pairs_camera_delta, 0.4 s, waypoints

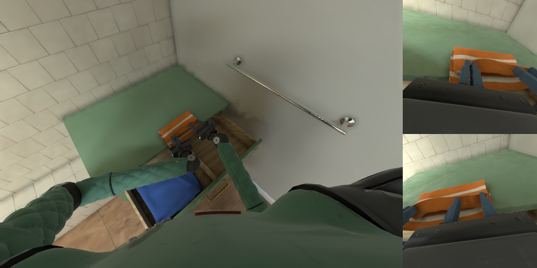R -40 -63 934, -68 -47 57, 72 -57 39, 44. L -156 22 877, -52 -57 64, 85 -44 30, 4. Base. Camera 1606, 0 -56 -83

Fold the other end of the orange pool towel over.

R: rotation rx=+0.2 ry=+0.0 rz=-0.1 | L: position x=+0 y=+0 z=+0 rotation rx=+0.0 ry=+0.0 rz=+0.2 grip=+40 | base forward=+0 left=+0 turn_left=+0.0
